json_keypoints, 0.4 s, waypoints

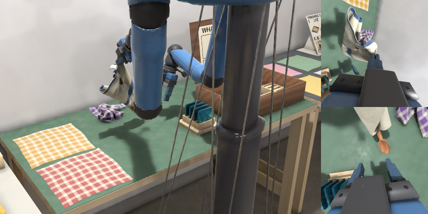R 474 -286 919, 8 36 -93, 97 -22 0, 66. L 515 -62 1144, 70 -16 -69, 68 -16 72, 2. Base. Camera -680 1035 1678, 60 -68 -42, -75 -66 -1
{"right": {"points": [464.5, -329.3, 1030.8, 432.5, -276.0, 919.5, 516.0, -295.3, 919.3]}, "left": {"points": [431.1, -43.0, 1226.9, 522.9, -63.9, 1151.6, 508.0, -60.5, 1135.8]}, "base": [0.0, 0.0, 0.000]}

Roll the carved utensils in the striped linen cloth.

{"right": {"points": [464.4, -329.2, 1030.8, 432.5, -276.0, 919.6, 516.0, -295.2, 919.4]}, "left": {"points": [431.9, -22.4, 1229.9, 524.1, -43.4, 1155.1, 508.5, -39.8, 1138.5]}, "base": [-0.2, 0.1, 0.000]}
